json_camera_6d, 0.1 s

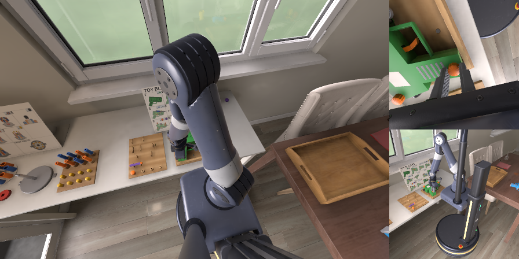R -74 140 731, -1 53 85, 8 85 -52, 21. Base. Head -13 58. Camera 1519, 0 -53 -85
{"arm": {"position": [-0.074, 0.140, 0.731], "rotation": [0.996, -0.067, 0.052, 0.084, 0.847, -0.524], "gripper": 0.021}, "base": [0.000, 0.000, 0.000], "head": [-0.228, 1.012]}

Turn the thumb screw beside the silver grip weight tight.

{"arm": {"position": [-0.074, 0.141, 0.730], "rotation": [0.997, -0.065, 0.051, 0.082, 0.847, -0.524], "gripper": 0.031}, "base": [0.000, 0.000, 0.000], "head": [-0.228, 1.011]}
